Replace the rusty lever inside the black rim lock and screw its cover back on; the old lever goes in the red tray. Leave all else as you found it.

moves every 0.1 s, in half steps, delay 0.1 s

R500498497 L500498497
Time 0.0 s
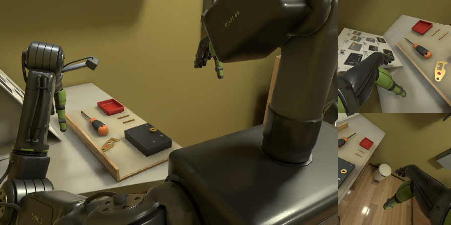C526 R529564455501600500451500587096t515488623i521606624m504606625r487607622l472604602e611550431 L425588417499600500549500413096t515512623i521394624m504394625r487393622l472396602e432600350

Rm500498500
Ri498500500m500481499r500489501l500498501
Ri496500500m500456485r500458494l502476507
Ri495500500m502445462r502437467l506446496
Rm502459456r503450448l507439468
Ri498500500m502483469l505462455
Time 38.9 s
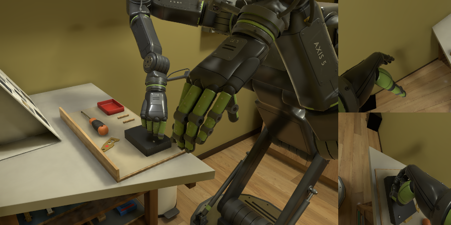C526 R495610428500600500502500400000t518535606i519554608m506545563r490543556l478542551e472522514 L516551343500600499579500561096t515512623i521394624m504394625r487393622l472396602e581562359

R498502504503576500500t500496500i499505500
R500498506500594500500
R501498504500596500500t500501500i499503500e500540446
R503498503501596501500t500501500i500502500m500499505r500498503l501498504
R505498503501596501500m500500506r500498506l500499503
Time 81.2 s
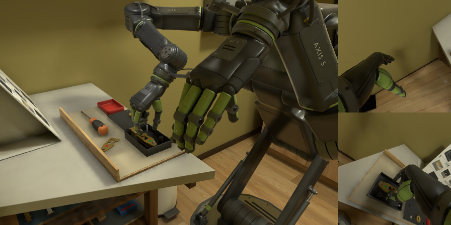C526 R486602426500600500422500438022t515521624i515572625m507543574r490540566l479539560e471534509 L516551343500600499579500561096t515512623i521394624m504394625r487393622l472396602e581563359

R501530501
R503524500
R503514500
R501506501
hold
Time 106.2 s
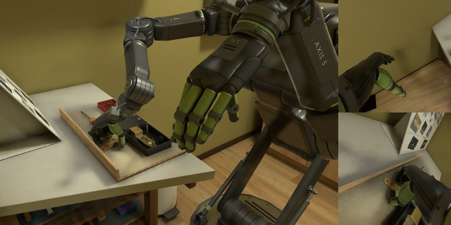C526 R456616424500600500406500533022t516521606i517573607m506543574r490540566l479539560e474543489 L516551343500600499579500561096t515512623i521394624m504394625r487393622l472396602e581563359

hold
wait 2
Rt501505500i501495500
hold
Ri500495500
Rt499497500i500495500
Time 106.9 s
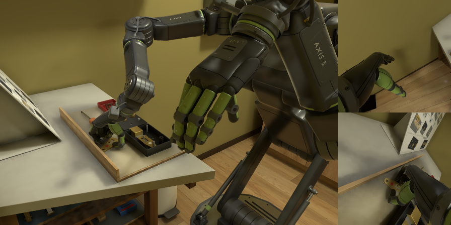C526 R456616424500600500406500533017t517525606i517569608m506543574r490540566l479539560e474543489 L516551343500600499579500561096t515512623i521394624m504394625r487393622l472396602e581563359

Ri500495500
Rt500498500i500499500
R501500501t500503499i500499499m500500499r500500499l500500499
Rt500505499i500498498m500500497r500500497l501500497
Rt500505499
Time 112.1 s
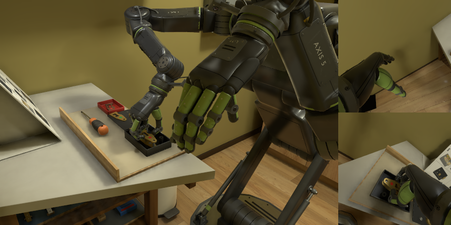C526 R486610426506600495421502439015t517526607i517566608m506545563r490542556l478542551e471536511 L516551343500600499579500561096t515512623i521394624m504394625r487393622l472396602e581563359

R503506500
hold
hold
hold
Rt500503499i501497499
Rt501500500i500499500
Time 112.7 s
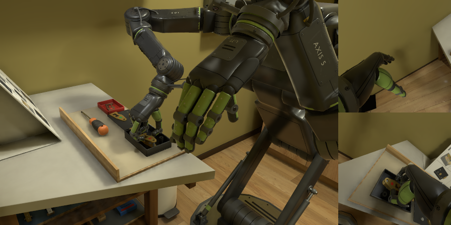C526 R486611426506600494421502439015t517526607i517566608m506545563r490542556l478542551e471537510 L516551343500600499579500561096t515512623i521394624m504394625r487393622l472396602e581563359

Rt500498500i500502500
Rt500496500i500503500
Rt499498500i499504500m500500501r500500501l500500501
Rm500499505r500500503l501498503
R500496503m500500506r500499503l501498506
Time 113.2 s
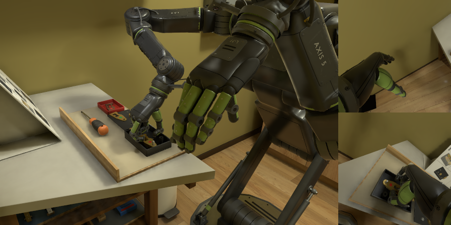C526 R486611426506600495421502439020t516523607i517569608m506545564r490542557l478542551e471537510 L516551343500600499579500561096t515512623i521394624m504394625r487393622l472396602e581563359

R501490501t500501499m500500506r500498507l500499503
R501484501501498501500m500500505r500499505l501498503
R501476501505498506500m500499505r500500504l501499503
R501476501507498507500t500498500i500502500r500500502l501499503
R501480501507498507500r500500502l500500502
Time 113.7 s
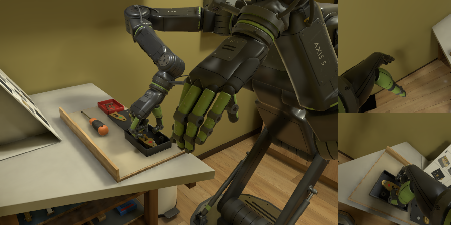C526 R486607426504600497421501438019t516524606i517570608m506544573r490540564l479539558e471535510 L516551343500600499579500561096t515512623i521394624m504394625r487393622l472396602e581563359

R501488501505498506500
R503494503l500500501
hold
R501498501
hold
hold
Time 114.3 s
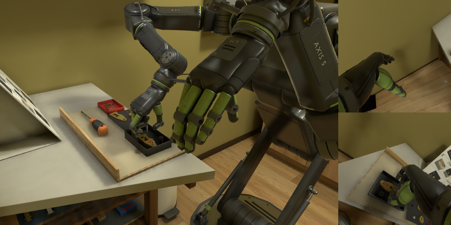C526 R486605426500600500422500438021t516522607i517572608m506544574r490540566l479539559e471533508 L516551343500600499579500561096t515512623i521394624m504394625r487393622l472396602e581563359

hold
R503498500
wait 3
R492498512
R480498529500498500500
R465498548499494501500e502488562
R452498564499494501500
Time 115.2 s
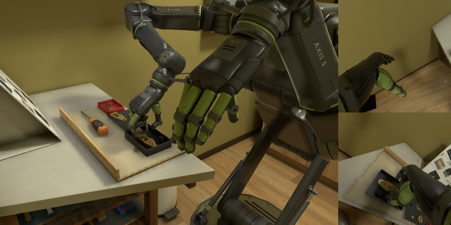C526 R484605429500600500422500437021t516522607i517572608m506544574r490540566l479539559e471533512 L516551343500600500579500561096t515512623i521394624m504394625r487393622l472396602e581563359

R443498575500494500500
R440500580500492500500
R440500580500492500500
R439498579500492500500
R443498575500492500500
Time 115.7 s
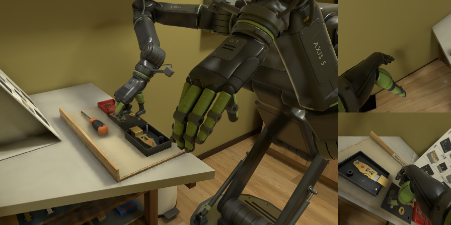C526 R469606449500600500427500432021t516522607i517572608m506544574r490540566l479539559e476531539 L516551343500600499579500561096t515512623i521394624m504394625r487393622l472396602e581563359

R449498567499494501500
R462498550500496503500
R475498535501498501500e517498525
R491498516500498500500e508494512
R498496504
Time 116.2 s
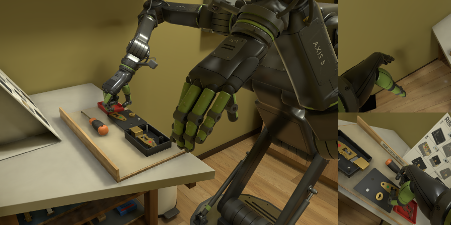C526 R457606465500600500431500428021t516522607i517572608m506544574r490540566l479539559e485532555 L516551344500600499579500561096t515512623i521394624m504394625r487393622l472396602e581562359

hold
hold
R503508500
R504518499
R504526499
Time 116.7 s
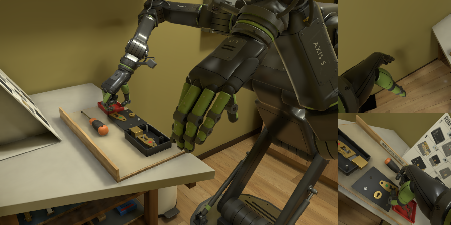C526 R456607466500600500431499428021t516522607i517572608m506544574r490540566l479539559e485532556 L516551343500600499579500561096t515512623i521394624m504394625r487393622l472396602e581562359

R503528500
R503522500
R503512500
R503504500501498501500
hold
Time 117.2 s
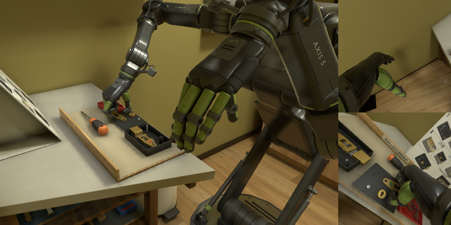C526 R456613465500600500431500428021t516522607i517572608m506544574r490540566l479539559e484533554 L516551343500600499579500561096t515512623i521394624m504394625r487393622l472396602e581562359

R503496500500500500500
hold
R500498500
R500502500
R503506500
R503508500
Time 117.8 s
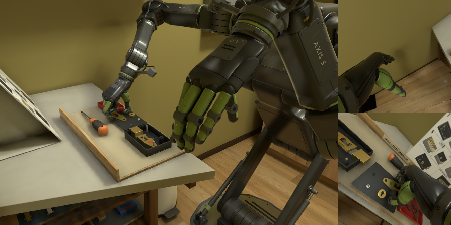C526 R456614466500600500431500427021t516522607i517572608m506544574r490540566l479539559e484534553 L516551343500600499579500561096t515512623i521394624m504394625r487393622l472396602e581562359

R503508500
R503496500
Ri500501500
Ri500501500
R503498500
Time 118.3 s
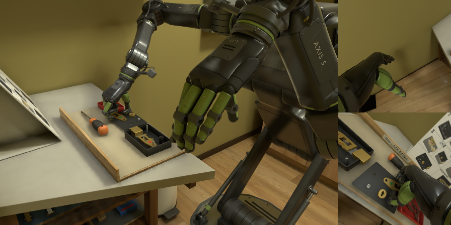C526 R456614465500600500431500427021t516522606i517572608m506544574r490540566l479539559e484534553 L516551343500600499579500561096t515512623i521394624m504394625r487393622l472396602e581562359

hold
hold
Rt501505500i500495500
hold
Ri501495500
Rt500497500i501495500
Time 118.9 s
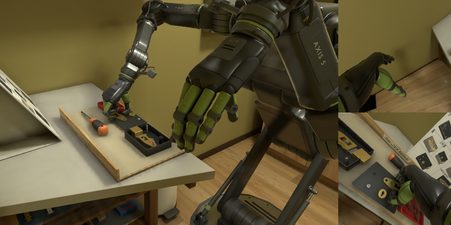C526 R456614466500600500431500427017t517525607i517569608m506544574r490540566l479539559e484534553 L516551343500600499579500561096t515512623i521394624m504394625r487393622l472396602e581562359

Ri501495500
R503498500t500499499i500499499
Rt500503499i500499499m500500498r500500498l500501499
R503500500t500504499i500499499m500500497r500500497l501500497
Rt500504499i500497499m500500497
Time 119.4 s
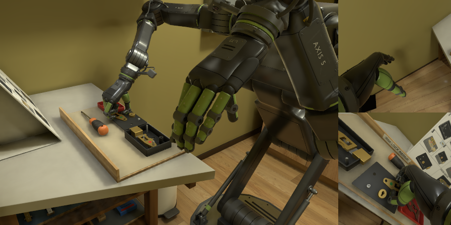C526 R456614466500600500431500427016t517524606i518565607m506544573r490540565l479539559e484534553 L516551343500600499579500561096t515512623i521394624m504394625r487393622l472396602e581562359

R503502500t500504499i500495499m500500497r500500497l501500497
Rt500504499i501494498m500500497r500500497
Rt500505499i501493498m500500497l500500498
R501500499m500500497r500500497l500500498
hold
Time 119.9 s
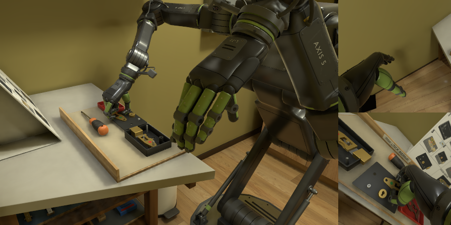C526 R456614466500600500431500427015t517526606i517566608m506544568r490540561l479539555e484534553 L516551343500600499579500561096t515512623i521394624m504394625r487393622l472396602e581562359

Rt500505498i501493497m500500497r500501497l500501498
R501502501
hold
R503496500m500501498r499501499l500501499
hold
R501488501
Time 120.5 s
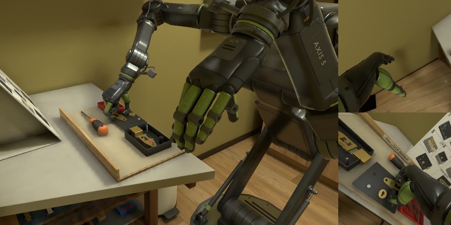C526 R456614465500600500431500427015t517526607i517566608m506544564r490541557l479540552e483534553 L516551343500600499579500561096t515512623i521394624m504394625r487393622l472396602e581562359

R501474501r500501499l500501499
R503466500
R503466500
R503474500
R501486499
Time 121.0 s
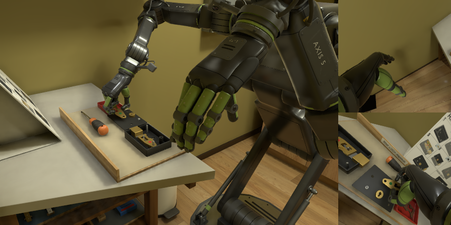C526 R456608466500600500431500427015t517526607i517566608m506545563r490542556l478542551e485533555 L516551343500600499579500561096t515512623i521394624m504394625r487393622l472396602e581562359

hold
hold
hold
R513496488500502500500
R526496472499504499500
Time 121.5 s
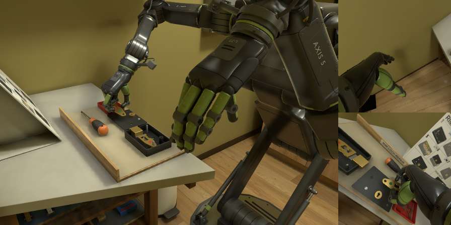C526 R456607465500600500431500427015t517526607i517566608m506545563r490542556l478542551e485532555 L516551343500600499579500561096t515512623i521394624m504394625r487393622l472396602e581562359

R538496453497506497500
R550498439497508497500
R559498428497510497500
R564496421495512497500e464500412
R564496419495512497500
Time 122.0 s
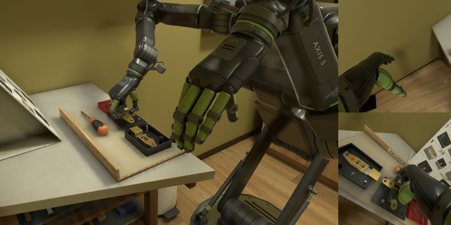C526 R467607452502600498427500432015t517526607i517566608m506545563r490542556l478542551e478533543 L516551343500600499579500561096t515512623i521394624m504394625r487393622l472396602e581562359

R564496421496512496500
R561498427496510496500
R553498436496508498500
R541500453496506498500
R526500472499504499500
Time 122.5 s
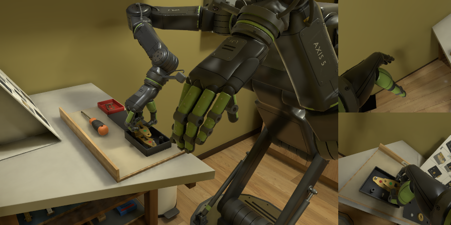C526 R483607431505600493420500440015t517526607i517566608m506545563r490542556l478542551e471535518 L516551343500600499579500561096t515512623i521394624m504394625r487393622l472396602e581562359

R512498487
hold
hold
R500498503
hold
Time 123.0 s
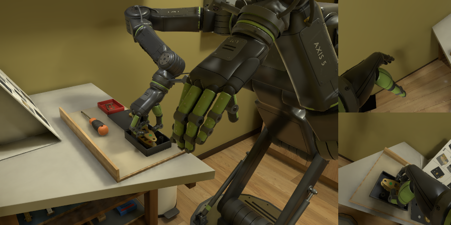C526 R486607426505600492419500441015t517526607i517566608m506545563r490542556l478542551e471536512 L516551343500600499579500561096t515512623i521394624m504394625r487393622l472396602e581562359

hold
R501500501
R500502503499498499500
R500502503
R501504501500498500500
R501504501
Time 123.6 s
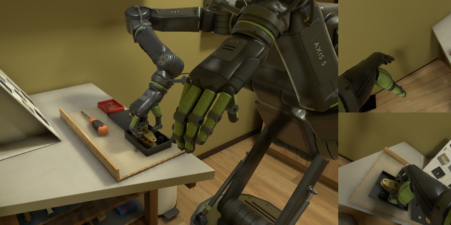C526 R486607427506599492420500441015t517526607i517566608m506545563r490542556l478542551e471536513 L516551343500600499579500561096t515512623i521394624m504394625r487393622l472396602e581562359

R501504501
R501506501
R503506500
R503504500
R501504501
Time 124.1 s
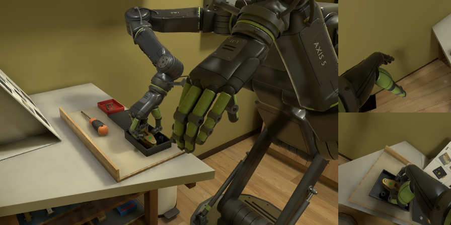C526 R486609427506599492420500440015t517526607i517566608m506545563r490542556l478542551e471538513 L516551343500600499579500561096t515512623i521394624m504394625r487393622l472396602e581562359

hold
hold
hold
Rt500503499i501496499
Rt499500500i500499500
Rt500498500i500502500
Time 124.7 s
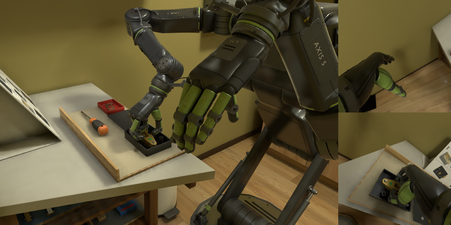C526 R486610427506599492420500440015t517526607i517566608m506545563r490542556l478542551e471538513 L516551343500600499579500561096t515512623i521394624m504394625r487393622l472396602e581562359

Rt500497500i500503500
Ri499504500m500500501r500500501l500500501
Rt500499500m500499505r500500503l501498503
R501496501m500498507r500499503l500499503
R501490501t500501499m500499507r500498507l501498505
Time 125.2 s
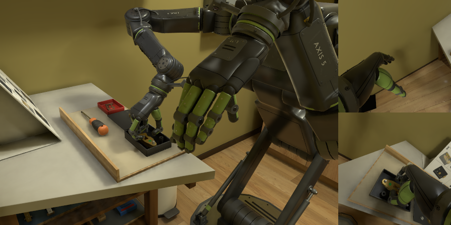C526 R486610427506599492420500440019t517523607i517570608m506544565r490542557l478541552e471538513 L516551343500600499579500561096t515512623i521394624m504394625r487393622l472396602e581562359

R503482500503498503500m500500506r500499505
R503474500507498507500l500500503
R504474499509498508500t500498500i500502500r500500502l500500502e498474477
R503480497509496508500m500500501r500500502
R501486499508498506500
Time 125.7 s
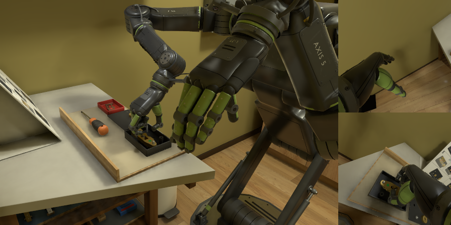C526 R486606427502600496421499439019t517523606i517571608m506544573r490541564l478540558e471534510 L516551343500600499579500561096t515512623i521394624m504394625r487393622l472396602e581563359

Rm500500501r500500501l501500501
hold
hold
R496498514500496500500t500501500i500499500
R490498531500494500500
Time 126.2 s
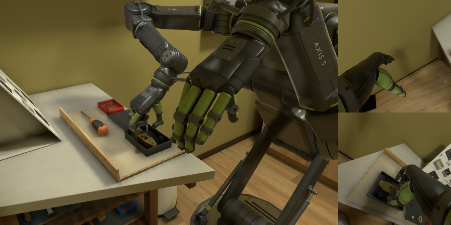C526 R486604427500600500421500438021t517522606i517572608m506543574r490540566l479539559e471532508 L516551343500600499579500561096t515512623i521394624m504394625r487393622l472396602e581562359

R479498551500490500500
R471498569500488500500
R463498581500486500500
R463500587500484500500
R464502586500484500500
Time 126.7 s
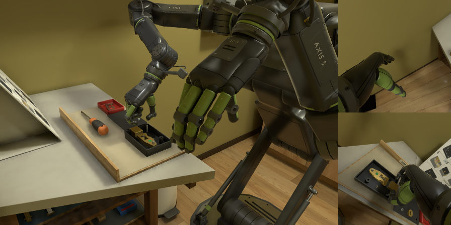C526 R479604441500600500428500431020t517522606i517571608m506544574r490540566l479539559e473532529 L516551343500600500579500561096t515512623i521394624m504394625r487393622l472396602e581563359

R466502579499486499500e542496602
R469506570500488500500
R474512561500490500500
R480518547500492500500
R485518535500494500500
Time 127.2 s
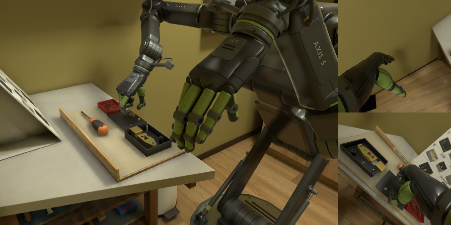C526 R470606462500600500437500422020t517522606i517571608m506544574r490540566l479539559e484532554 L516551343500600499579500561096t515512623i521394624m504394625r487393622l472396602e581562359

R492514524500494500500
R495508515
R500504508
hold
R503498500
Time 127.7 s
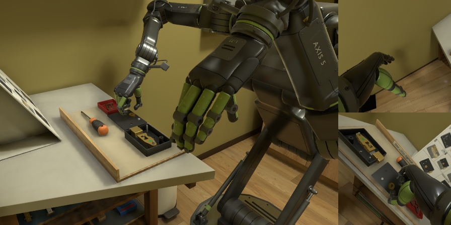C526 R467610468500600500440500420020t517522606i517571608m506544574r490540566l479539559e488534560 L516551343500600499579500561096t515512623i521394624m504394625r487393622l472396602e581562359

hold
hold
R503506500
R503514500
R503514500501500501500
R503508500
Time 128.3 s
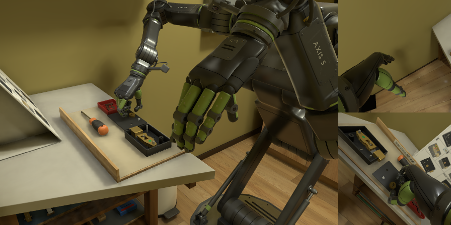C526 R467612468500600500440500420020t517522606i517571608m506544574r490540566l479539559e488534559 L516551343500600499579500561096t515512623i521394624m504394625r487393622l472396602e581562359

R503504500
hold
hold
hold
R501500499
R501504499
